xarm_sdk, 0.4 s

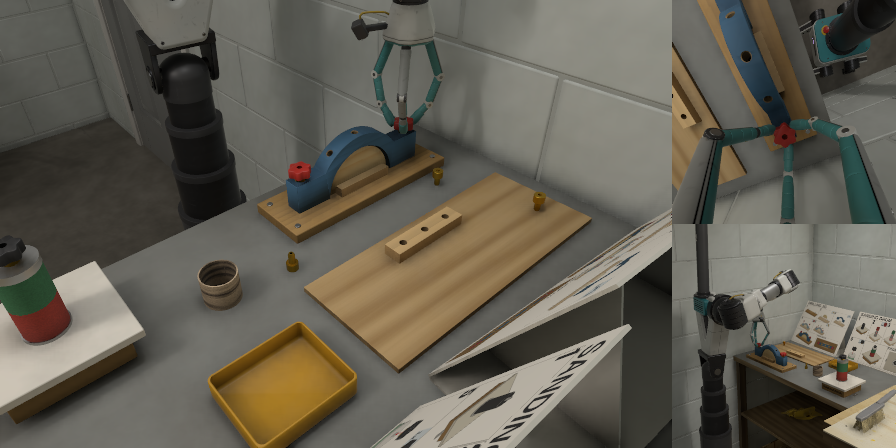R 404 258 86, 0 0 -100, -72 69 0, 28, tips 0 -20 198, 22 4 198, -11 15 197. Camera 1062 -261 517, -69 39 -62, 52 85 -4
arm.set_servo_cartesian([403.5, 258.4, 85.6, 179.8, 0.1, -134.0])
arm.set_gripper_position(135)
arm.move_thumb(0.0, -20.3, 197.5)
arm.move_index(21.8, 3.9, 198.1)
arm.move_middle(-11.1, 14.7, 197.4)

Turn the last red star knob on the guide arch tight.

arm.set_servo_cartesian([401.9, 257.1, 86.8, 179.8, 0.1, -142.9])
arm.set_gripper_position(124)
arm.move_thumb(0.5, 8.2, 187.1)
arm.move_index(-24.4, -1.6, 179.4)
arm.move_middle(12.2, -22.3, 179.1)
